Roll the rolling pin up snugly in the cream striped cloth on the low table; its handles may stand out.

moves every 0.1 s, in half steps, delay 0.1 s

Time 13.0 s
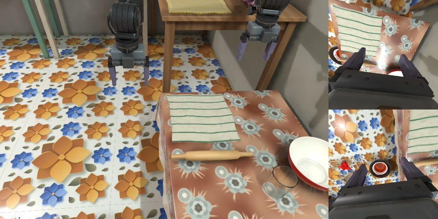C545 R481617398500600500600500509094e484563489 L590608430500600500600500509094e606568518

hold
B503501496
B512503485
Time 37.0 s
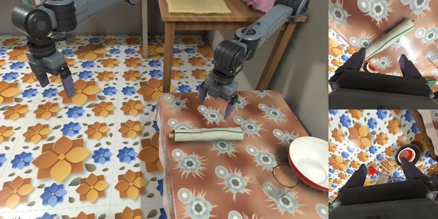C545 R425617387500600500590500457094e474563463 L553637390500600500575500434093e617567452

done
